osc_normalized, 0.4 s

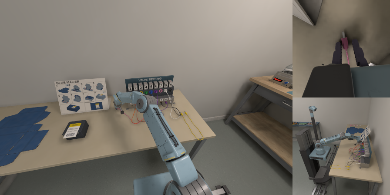R 747 333 15, 33 28 -90, 64 -77 0, 26. Base. Camera 25 170 672, 78 -14 -61, -17 -99 0

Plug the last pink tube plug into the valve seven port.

[0.000, 0.000, 0.000, 0.000, 0.000, 0.000, 0.96, 0.000, 0.000, 0.000]
